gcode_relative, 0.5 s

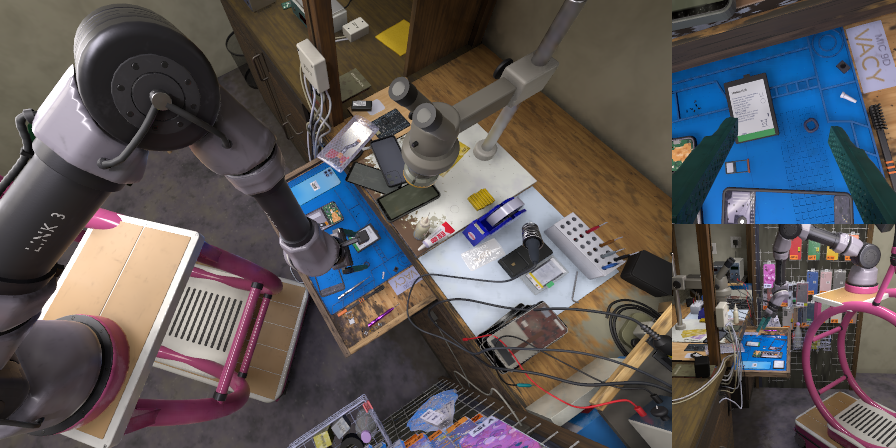R 626 291 90, 31 34 -89, 46 -87 -18, 80. Camera 697 70 876, -18 33 -93, 97 24 -10

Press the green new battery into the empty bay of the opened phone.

G91 G1 X6.2 Y45.1 Z-19.6 A-1.1 B-13.5 C10.0 S80.0
